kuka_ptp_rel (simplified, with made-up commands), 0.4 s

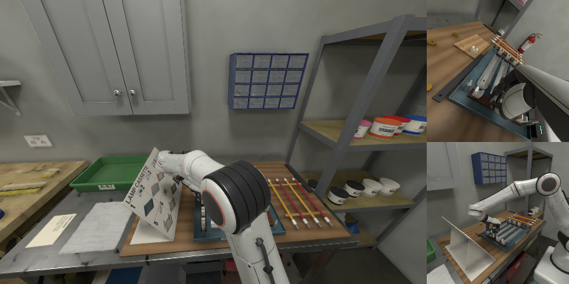R joints -32 24 92 -65 106 99, 558 161 74, 0 -3 -100, -3 -100 3, 9, tips 21 50 176, 33 81 179, 8 81 177, -15 61 79, -31 60 72. Torso joints 435. Base. Head -5 28. Camera 32 150 680, 88 -7 -46, -8 -100 0

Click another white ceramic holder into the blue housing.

PTP_REL {A1 0.03, A2 0.47, A3 0.39, A4 0.45, A5 -1.02, A6 0.91}
GRIP(0.0)
